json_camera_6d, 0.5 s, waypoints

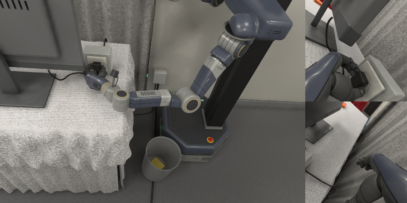R -165 -543 942, -9 63 77, -100 -5 -8, 96, tips 15 -12 123, 21 106 124, 4 106 125, -13 107 122, -28 104 102. L -252 -154 1016, -9 -65 75, 99 4 15, 30, tips 15 -23 124, 23 -68 125, 6 -67 125, -10 -43 56, -22 -42 51. Camera 1617, 10 -63 -77
{"right": {"position": [-0.165, -0.543, 0.942], "rotation": [0.015, 0.778, -0.628, -0.996, -0.047, -0.082], "gripper": 0.096, "thumb": [0.015, -0.012, 0.123], "index": [0.021, 0.106, 0.124], "middle": [0.004, 0.106, 0.125], "ring": [-0.013, 0.107, 0.122], "little": [-0.028, 0.104, 0.102]}, "left": {"position": [-0.252, -0.154, 1.016], "rotation": [0.127, -0.755, -0.643, 0.988, 0.040, 0.149], "gripper": 0.030, "thumb": [0.015, -0.023, 0.124], "index": [0.023, -0.068, 0.125], "middle": [0.006, -0.067, 0.125], "ring": [-0.010, -0.043, 0.056], "little": [-0.022, -0.042, 0.051]}}

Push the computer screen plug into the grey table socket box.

{"right": {"position": [-0.164, -0.543, 0.942], "rotation": [0.014, 0.777, -0.629, -0.995, -0.049, -0.083], "gripper": 0.096, "thumb": [0.015, -0.012, 0.123], "index": [0.021, 0.106, 0.124], "middle": [0.004, 0.106, 0.125], "ring": [-0.013, 0.107, 0.122], "little": [-0.028, 0.104, 0.102]}, "left": {"position": [-0.251, -0.155, 1.017], "rotation": [0.128, -0.756, -0.642, 0.988, 0.040, 0.149], "gripper": 0.037, "thumb": [0.015, -0.019, 0.124], "index": [0.023, -0.072, 0.126], "middle": [0.006, -0.072, 0.126], "ring": [-0.010, -0.043, 0.056], "little": [-0.022, -0.042, 0.051]}}
